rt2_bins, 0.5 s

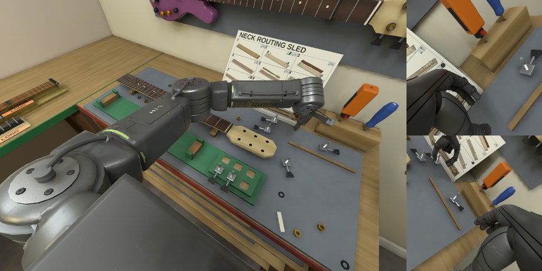R 482 -305 182, 0 0 -100, 92 39 0, 81, tips 13 -10 103, 18 89 104, 3 90 105, -11 90 102, -24 88 86. L 628 -37 104, -1 -2 -100, -97 24 0, 36, tips 12 -15 104, 20 -64 105, 6 -64 106, -9 -34 55, -18 -32 50. Base. Head 33 52. Camera 117 39 540, 51 34 -79, 55 -84 0

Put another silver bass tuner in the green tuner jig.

0 128 128 128 128 128 128 0 128 128 128 128 128 128 128 128 128 128 128 128 128 128 128 166 178 113 130 128 210 141 128 128 128 128 128 128 128 128 128 128 128 128 128 128 128 128 128 128 128 128
